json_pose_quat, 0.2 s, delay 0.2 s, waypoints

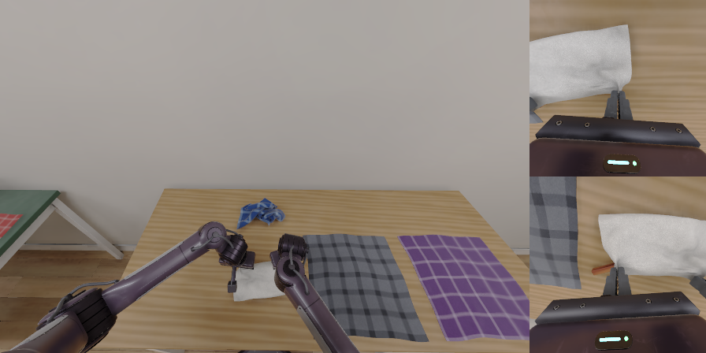R 427 -75 895, 18 1 -98, -27 96 -4, 2. L 422 88 887, 18 -1 -98, 13 99 2, 2. Base. Head 0 45. Camera 136 1 1634, 70 0 -71, 0 -100 0
{"right": {"position": [0.427, -0.075, 0.895], "rotation": [0.092, -0.139, 0.986, -0.009], "gripper": 0.002}, "left": {"position": [0.422, 0.088, 0.887], "rotation": [0.092, 0.065, 0.994, 0.003], "gripper": 0.002}, "base": [0.000, 0.000, 0.000], "head": [-0.002, 0.786]}

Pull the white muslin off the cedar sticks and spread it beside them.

{"right": {"position": [0.403, -0.074, 0.915], "rotation": [0.154, -0.088, 0.984, -0.011], "gripper": 0.004}, "left": {"position": [0.403, 0.087, 0.911], "rotation": [0.152, 0.043, 0.987, 0.003], "gripper": 0.003}, "head": [-0.001, 0.786]}
